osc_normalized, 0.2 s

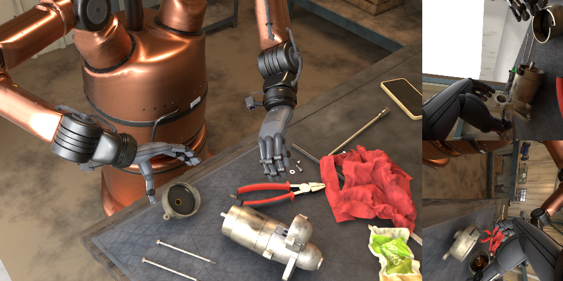R 538 -259 87, 60 21 -77, -26 96 6, 81, tips 13 -19 98, 18 98 99, 3 99 100, -11 99 97. L 672 -105 135, 60 -11 -79, -31 88 -35, 58, tips 12 -4 104, 17 -75 105, 4 -75 105, -10 -75 102. Camera 1033 -566 750, -56 46 -69, 63 78 0

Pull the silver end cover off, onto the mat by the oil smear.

[-0.075, -0.051, 0.228, 0.000, 0.000, 0.000, -1.00, 0.000, 0.000, 0.000, 0.000, 0.000, 0.000, 0.000, 0.000, 0.000, 0.000, 0.000, 0.000, 0.000, 0.000, 0.000, 0.000, 0.000, 0.000, -0.46, 0.000, 0.000, 0.000, 0.000, 0.000, 0.000, 0.000, 0.000, 0.000, 0.000, 0.000, 0.000]
